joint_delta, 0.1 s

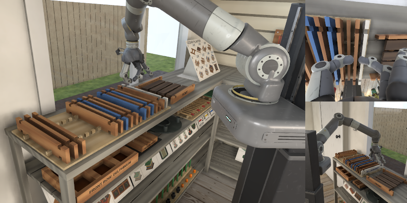R joints 7 58 -64 93 33 76 24, 443 -453 104, -3 -4 -100, -64 -77 5, 12, tips 0 -19 158, 30 122 160, 0 16 160, -30 124 158. Torso joints 790. Base. Camera 434 618 448, -9 -92 -39, -100 7 6

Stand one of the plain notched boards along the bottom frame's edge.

R488492501538516474490499t500500500i500504496m500500500r500502499 B500500500
